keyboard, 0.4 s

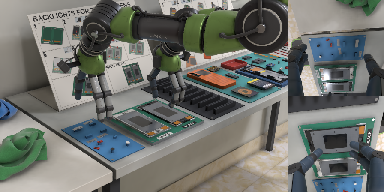R 73 504 1172, 0 100 0, 68 0 -73, 59, tips 0 -39 146, 12 38 146, -12 37 147. L -121 453 1000, 0 100 0, -56 0 83, 126, tips 0 72 146, 12 -71 147, -12 -71 147. Base. Camera 1366, 1 39 92, 100 -3 0

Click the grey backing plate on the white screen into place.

R> a49 f11 s45 L> x38 thumb 0 -15 0 index 0 15 0 middle 0 15 0
